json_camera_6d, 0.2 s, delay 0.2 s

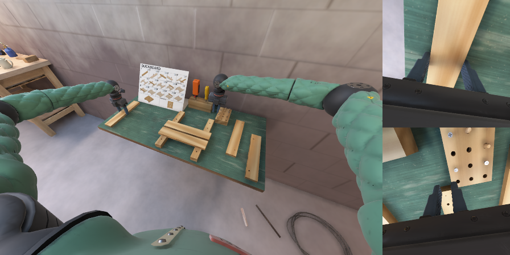R 170 -118 884, 0 70 72, 92 28 -27, 19. L -522 -121 986, 0 70 72, 93 27 -26, 57. Base. Head 11 45. Camera 641, 0 -70 -72
{"right": {"position": [0.170, -0.118, 0.884], "rotation": [0.388, -0.660, 0.643, 0.922, 0.280, -0.269], "gripper": 0.019}, "left": {"position": [-0.522, -0.121, 0.986], "rotation": [0.377, -0.662, 0.648, 0.926, 0.271, -0.262], "gripper": 0.057}, "base": [0.000, 0.000, 0.000], "head": [0.184, 0.790]}

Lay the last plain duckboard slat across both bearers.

{"right": {"position": [0.258, -0.126, 0.889], "rotation": [0.389, -0.660, 0.643, 0.921, 0.279, -0.271], "gripper": 0.019}, "left": {"position": [-0.522, -0.120, 0.986], "rotation": [0.377, -0.661, 0.648, 0.926, 0.272, -0.261], "gripper": 0.047}, "base": [0.000, 0.000, 0.000], "head": [0.183, 0.790]}
